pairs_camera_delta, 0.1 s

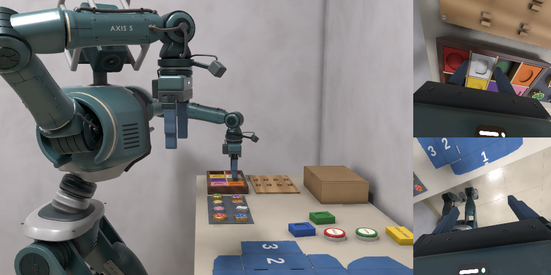R -58 -1 834, 1 99 16, -12 16 -98, 110. L 107 138 1656, 0 99 16, 1 16 -99, 59. Base. Camera 1246, -1 -99 -16

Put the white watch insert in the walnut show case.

R: position x=+0 y=+0 z=+0 | L: position x=+7 y=-9 z=-24 rotation rx=+0.0 ry=-0.5 rz=-0.1
